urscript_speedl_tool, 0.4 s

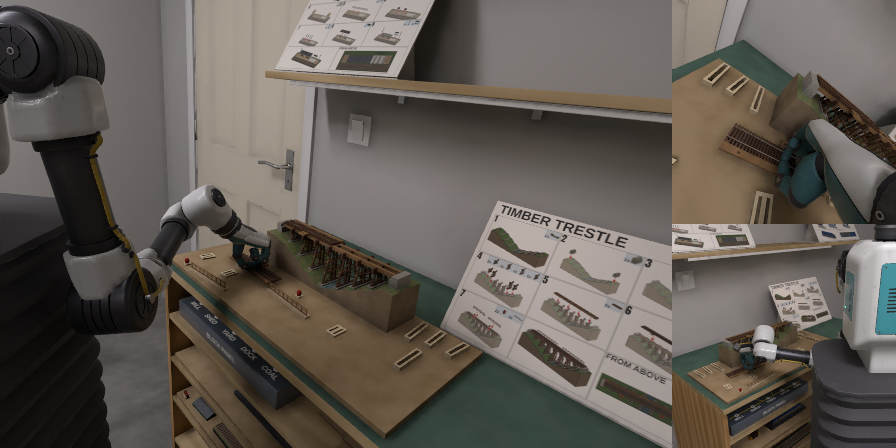R -163 443 904, 8 99 7, 81 -10 57, 0, tips 18 40 106, 19 52 108, 7 44 64, -10 41 57, -21 41 52. Base. Camera 462, 3 32 95, 100 -9 0

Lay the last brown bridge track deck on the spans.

speedl(in_tool([0.000, 0.006, -0.064, 0.00, 0.00, 0.00]), a=5)
rq_move(255)
set_thumb([0.000, 0.003, -0.002])
set_index([0.000, 0.000, 0.000])
set_middle([0.000, 0.003, -0.001])
set_ring([-0.002, 0.005, -0.005])
set_little([0.000, 0.000, 0.000])
set_base([0.000, 0.000, 0.000])
